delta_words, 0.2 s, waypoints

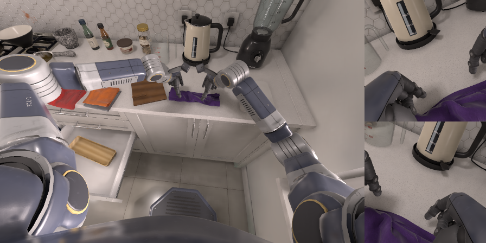R 103 481 481, -29 96 4, 13 0 99, 49, tips 15 2 126, 15 89 126, 6 44 73, -10 40 65, -21 39 59. L -8 482 495, 30 95 -4, -13 0 -99, 45, tips 15 -7 125, 15 -89 128, 6 -43 73, -10 -40 65, -21 -39 59. Base. Head 6 57. Camera 972, 0 84 54, 100 0 0

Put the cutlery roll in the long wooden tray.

R down 1 open 8t500495499i500507499m500500501r500500501l500500501 L down 1 open 11t499509499i499492497m500500502r500500502l500500500 B500500500
